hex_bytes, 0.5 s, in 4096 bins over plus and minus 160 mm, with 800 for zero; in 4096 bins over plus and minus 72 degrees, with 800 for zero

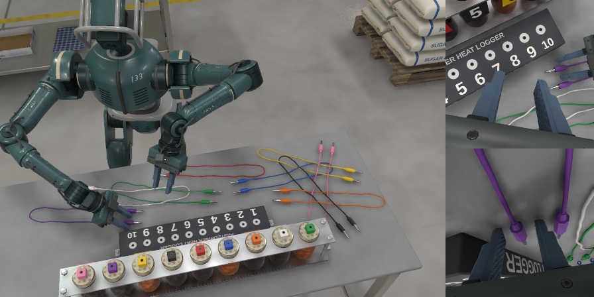R -340 1215 709, 62 78 -4, 5 1 100, 36. L -193 1011 710, -23 88 -43, -88 0 47, 36. Base. Camera 2050, 0 76 65, 100 1 0

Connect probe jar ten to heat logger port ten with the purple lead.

800800800800800800FFF800800800800800800ACE800800800
